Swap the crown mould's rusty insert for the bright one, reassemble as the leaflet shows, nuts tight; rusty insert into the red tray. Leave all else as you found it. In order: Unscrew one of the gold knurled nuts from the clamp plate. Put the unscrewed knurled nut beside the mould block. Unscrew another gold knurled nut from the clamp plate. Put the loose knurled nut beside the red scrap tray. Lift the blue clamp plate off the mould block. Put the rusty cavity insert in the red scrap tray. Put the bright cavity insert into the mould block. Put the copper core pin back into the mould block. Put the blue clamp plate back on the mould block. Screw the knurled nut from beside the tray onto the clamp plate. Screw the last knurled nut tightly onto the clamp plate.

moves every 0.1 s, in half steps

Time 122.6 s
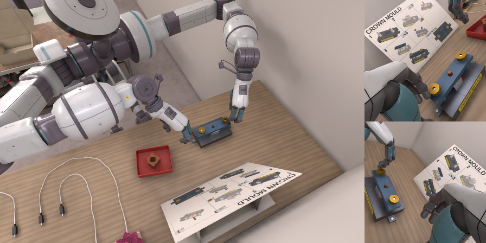C558 R497676346500600500586500449052t521521653i534594654m509594654e376615296 L563689379500600500500500600043t521474653i533411655m509410655e559637518

L455498478i500497501
L438498492i501499500
L431500505i502504499
L437500511i501507499
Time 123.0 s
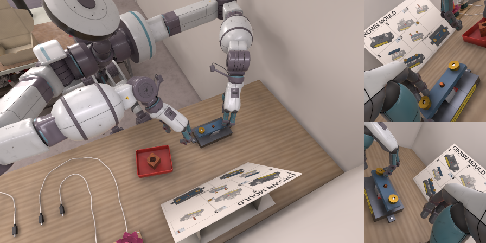C558 R497676345500600500586500449052t521521653i534594654m509594654e376615295 L554689375501600500499500600048t521474653i533404656m508407655e559635516

L447502529i500504499
L469502543m501511498
L508500539m500511498
L543500523m500508498
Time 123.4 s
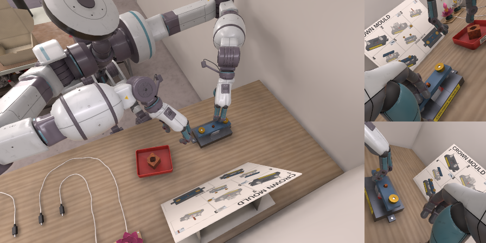C558 R496676345500600500586500449052t521521653i534594654m509594654e375615295 L545689381501600500500500600044t521474653i534410654m510409655e557638522

L563502503500500502500m499504499
L570506491m499499500
L568506483m499495502
L562504477i500493502m499495502
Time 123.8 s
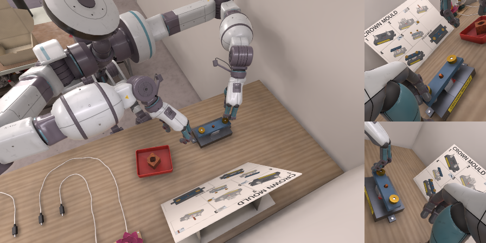C558 R496676346500600500586500450052t521521653i534594654m509594654e376615296 L559688382500600499500501600037t521474653i533419652m509414653e557638522

L527506467i500489503m500496501
L485504465i500489502
L454500478i500496500m500498500
L439498494m500499500
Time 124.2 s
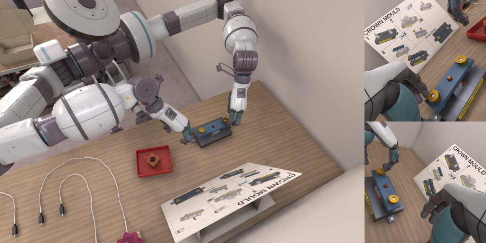C558 R497676345500600500586500449052t521521653i534594654m509594654e376615295 L559689376500600500499500600046t521474653i532404655m509410654e559634516

L431498505i502504499
L437498511i501507499
L447502529i500505500m501507499
L470502544i500502500m501511498
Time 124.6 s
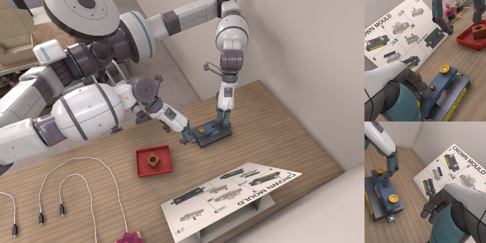C558 R496676345500600500586500449052t521521653i534594654m509594654e375615295 L546689378501600500500500600048t521474653i534409654m509403656e558635518

L508500539m500511498
L543500523m500508498
L563502505m499500500
L572504493
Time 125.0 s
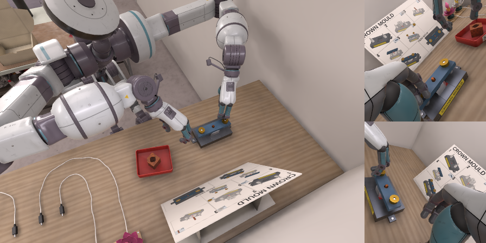C558 R496675346500600500586500450052t521521653i534594654m509594654e376615296 L550688384500600499500501600041t521474653i534410654m510416653e556638524

L574506482m499493502
L567502471i499494501
L527504458i500491502
L483502455i500496501
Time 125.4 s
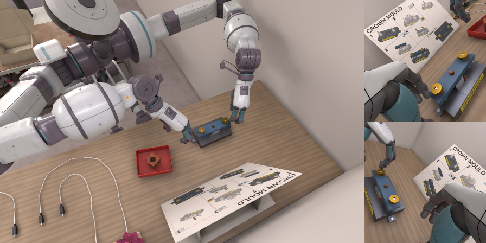C558 R497676346500600500586500450052t521521653i534594654m509594654e376615296 L564689379499600500500500600043t521474653i534411654m509410654e558635518

L451500475i500499500
L434498500i500501500
L433500512
L436500516i500505499
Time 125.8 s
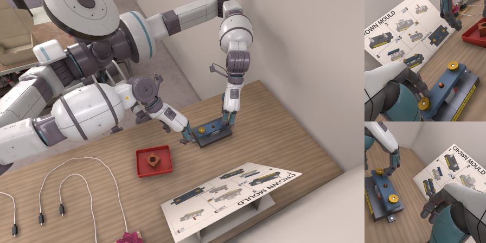C558 R496676345500600500586500449052t521521653i534594654m509594654e376615295 L554689375500600500499500600046t521474653i534407655m508408655e559632516

L446502532m502506499
L467500549m502511498
L508498551i500499500m500511498
L543500539m500504499
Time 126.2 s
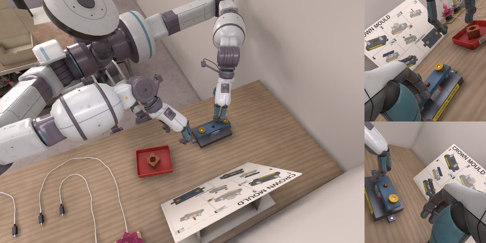C558 R496676346500600500586500450052t521521653i534594654m509594654e375615295 L546689383501600500499500600043t521474653i533410654m510411654e556637524

L566504517m499499500
L576502498
L572500474m500497501
L557500457
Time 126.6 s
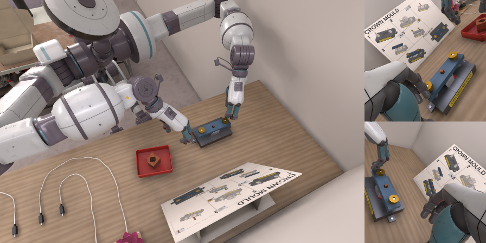C558 R497676346500600500586500449052t521521653i534594654m509594654e376615295 L561689384500600500500500600043t521474653i533411654m509410654e556637523

L520502448
L480502451
L448500474
L439498496
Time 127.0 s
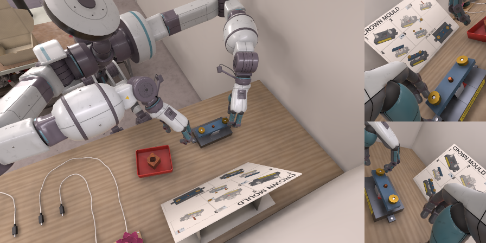C558 R497676345500600500586500449052t521521653i534594654m509594654e376615296 L561689374500600500500500600044t521474653i533409654m509410655e559630514

L459498492
L484500475i500505500
L498502476i500502500
hold
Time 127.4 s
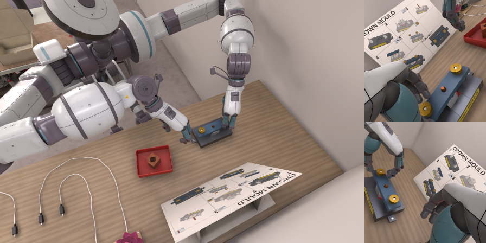C558 R496676346500600500586500449052t521521653i534594654m509594654e376615296 L554689371500600500500500600044t521474653i533410655m509409655e559627511

hold
L500498502
Lt500498500i500501500m500502500
L500498500t500495500i500504500m500506500
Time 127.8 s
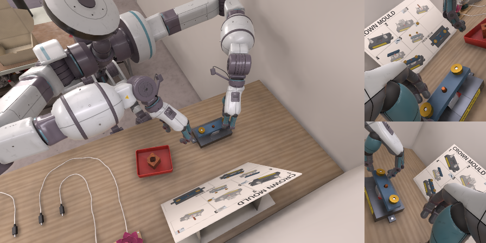C558 R496676346500600500586500450052t521521653i534594654m509594654e376615296 L554689371500600500500500600043t522474653i533410654m509410655e559628511

Lt500495500
Lt500495500i500504500m500506500
Lt500496500i500504500m500506500
Lt500496500i500504500m500506500
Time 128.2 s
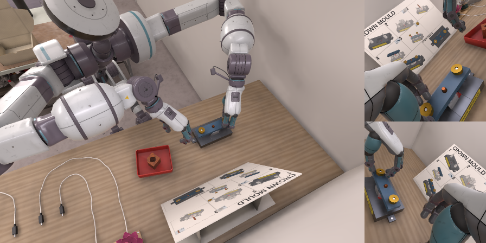C558 R497676346500600500586500449052t521521653i534594654m509594654e376615295 L554689371500600500500500600031t522468653i533416654m509417655e559628511

Lt500496500i500504500m500506500
Lt500496500i500504500m500506500
Lt500501500i500504500m500506500
Li500504500m500500499
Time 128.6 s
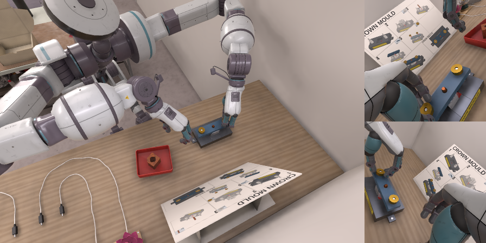C558 R497676346500600500586500449052t521521653i534594654m509594654e376615295 L554689371500600500500500600024t522466654i533420654m509422655e559628511

Li500505500
Li500505500
L499500502500502500500t500493499i500502500m499504499
L499500502500510500500t501481495i499507497m499510497
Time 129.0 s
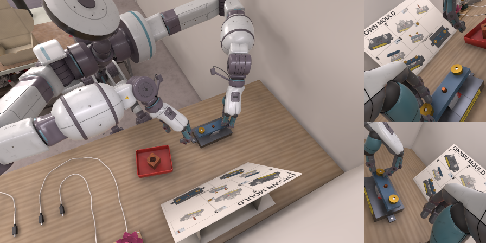C558 R497676346500600500586500449052t521521653i534594654m509594654e376615295 L554689371500600500500500600024t522467654i534424655m509422654e559628511

L500500500500522500500t503470490i498513495m499515494
L500500500500536500500t503471490i498514495
L500500500500546500500t501479493i498511496m499511495
L500498500500552502500t499479494
